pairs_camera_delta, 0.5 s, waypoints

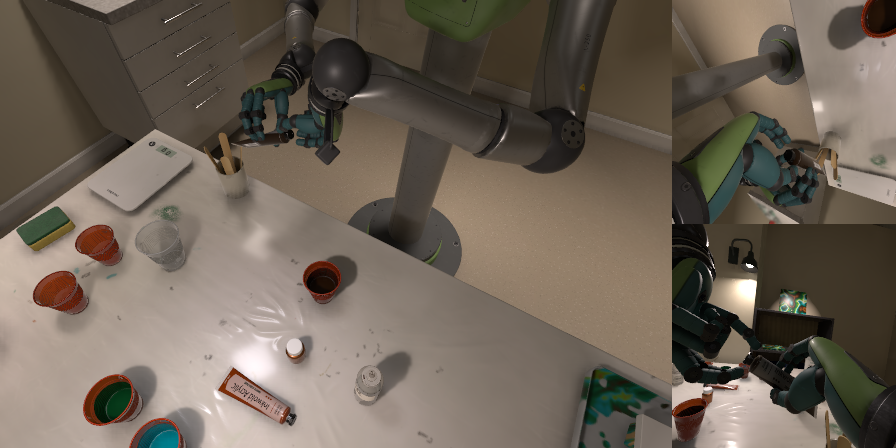R -135 -170 707, -3 100 -4, -62 -5 -78, 29, tips 15 23 125, 24 67 125, 6 68 125, -10 43 56, -22 42 51. L -79 -167 665, -77 0 64, -63 -15 -76, 35, tips 15 -22 124, 24 -71 125, 7 -71 125, -10 -41 64, -21 -39 58. Camera 699, 0 -59 -81

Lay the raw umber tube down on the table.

R: position x=+1 y=+14 z=+1 rotation rx=+3.5 ry=-0.6 rz=-0.8 grip=-15 thumb thumb_x=+1 thumb_y=+15 thumb_z=-3 index index_x=-1 index_y=-5 index_z=-1 middle middle_x=+0 middle_y=-6 middle_z=-2 ring ring_x=+0 ring_y=-1 ring_z=+0 little little_x=+1 little_y=+0 little_z=+0 | L: position x=+52 y=+9 z=-41 rotation rx=+22.0 ry=+0.2 rz=-18.1 grip=-1 thumb thumb_x=+0 thumb_y=+0 thumb_z=+0 index index_x=+0 index_y=+0 index_z=+0 middle middle_x=+0 middle_y=-1 middle_z=+0 ring ring_x=+0 ring_y=+0 ring_z=+2 little little_x=+0 little_y=+0 little_z=+1
